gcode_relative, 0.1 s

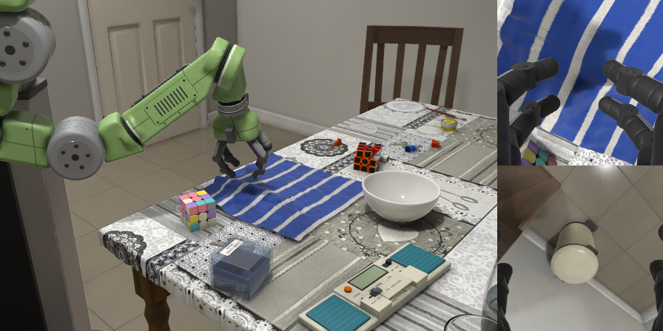R 634 1 135, 0 0 -100, 0 100 0, 126, tips 18 -74 147, 18 74 147, -18 74 147, -18 -74 147. L -56 572 73, -27 15 -95, 28 96 7, 36, tips 18 26 147, 18 -26 147, -18 -26 147, -18 26 146. Camera 924 560 517, -91 2 -41, 3 100 -1

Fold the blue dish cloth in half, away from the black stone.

T2 G91 G1 X-6.7 Y-22.0 Z-3.3 A-0.5 B1.5 C-0.5 S35.6
